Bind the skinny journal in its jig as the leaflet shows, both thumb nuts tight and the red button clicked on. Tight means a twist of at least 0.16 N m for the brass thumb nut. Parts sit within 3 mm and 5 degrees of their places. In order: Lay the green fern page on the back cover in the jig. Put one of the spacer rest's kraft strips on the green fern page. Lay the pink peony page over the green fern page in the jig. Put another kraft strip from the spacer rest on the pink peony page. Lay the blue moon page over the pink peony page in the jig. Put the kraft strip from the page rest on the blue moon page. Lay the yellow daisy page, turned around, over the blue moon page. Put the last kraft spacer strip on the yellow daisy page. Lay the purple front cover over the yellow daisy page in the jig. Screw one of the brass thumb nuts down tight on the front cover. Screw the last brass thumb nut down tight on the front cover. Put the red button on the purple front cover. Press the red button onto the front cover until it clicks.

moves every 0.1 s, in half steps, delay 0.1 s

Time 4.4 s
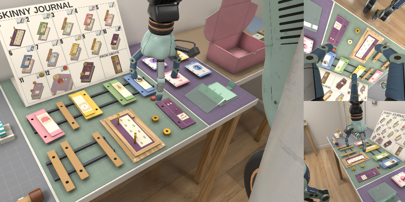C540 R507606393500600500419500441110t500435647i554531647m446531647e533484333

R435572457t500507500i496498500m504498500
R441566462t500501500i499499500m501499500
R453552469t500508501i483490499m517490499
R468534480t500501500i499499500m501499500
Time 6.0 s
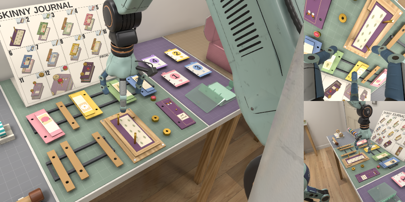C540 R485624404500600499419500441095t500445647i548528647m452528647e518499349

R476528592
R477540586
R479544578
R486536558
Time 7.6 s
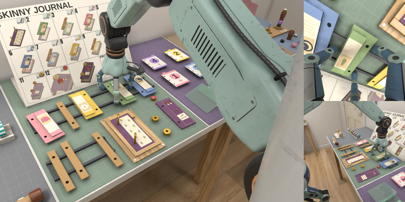C540 R478643430500600500419500441095t500445647i548528647m452528647e511528368

hold
hold
Rt500504500i496497500m504497500
Rt500504500i496497500m504498500
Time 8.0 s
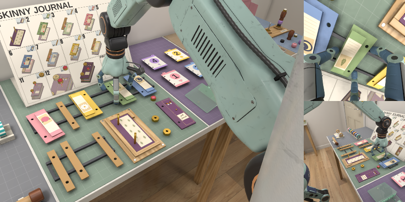C540 R478643430500600500419500441085t500449647i544526646m457525647e511528368

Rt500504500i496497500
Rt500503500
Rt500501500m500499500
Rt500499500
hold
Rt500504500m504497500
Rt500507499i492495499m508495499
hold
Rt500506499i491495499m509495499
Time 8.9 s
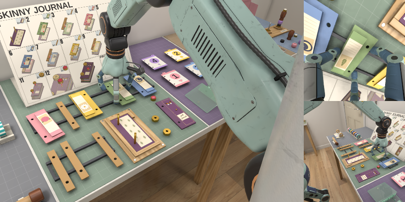C540 R478643430499600500419500441081t500454646i544525646m458525646e511528368

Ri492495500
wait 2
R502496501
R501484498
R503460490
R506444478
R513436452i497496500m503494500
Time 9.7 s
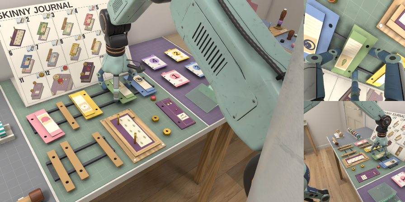C540 R478639429500600500419500441076t500454646i539524646m462525646e512524367

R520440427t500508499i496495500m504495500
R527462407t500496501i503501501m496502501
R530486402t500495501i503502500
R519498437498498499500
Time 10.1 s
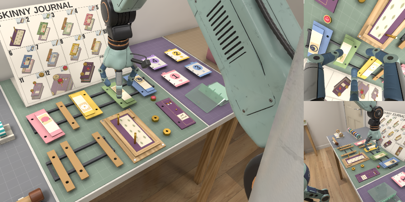C540 R482627415499600501419500441064t500460646i536520646m466520646e515508356

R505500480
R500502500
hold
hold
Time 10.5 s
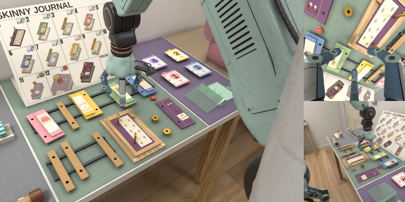C540 R485627407500600501420500440074t500455647i539522646m461523647e517503352

R492500518t500498500i502501500m498501500
R485500540t500490500i509505500m491505500
R478508556500498500500i508505500
R473514565
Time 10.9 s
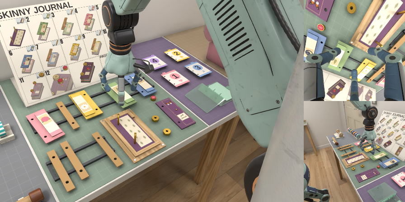C540 R483627411500600500420500440079t500452647i541523646m459524647e516505355

R473526565500498500500
R476534560500498500500
R483534548
R489528533
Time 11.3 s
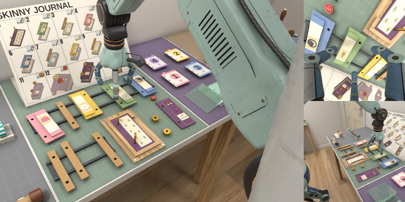C540 R478632424500600500421500439093t500445647i547527646m453527647e512518363

R493516517
hold
hold
hold
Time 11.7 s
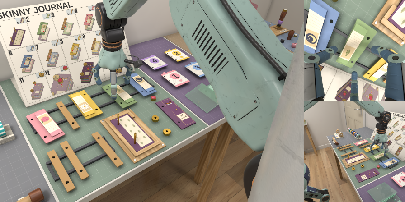C540 R476636429500600500421500439093t500445647i547527646m453527647e511524366

R501518498500498500500
R499536497
R498538499
R500528500
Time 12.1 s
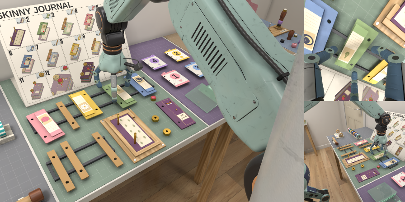C540 R476640428500600500422500438093t500445647i547527646m453527647e510526367

R501516498
hold
R500506500t500511500i495497501m510494500
hold
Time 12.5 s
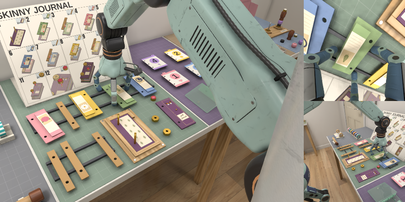C540 R476643428500600500422500438093t500445647i547527646m452527647e510528368

Rt500505500
Rt500504499i495498500m504498500
Rt500499500m499500500
Ri499500500m501499500
Rt500503500i494497500m506497500
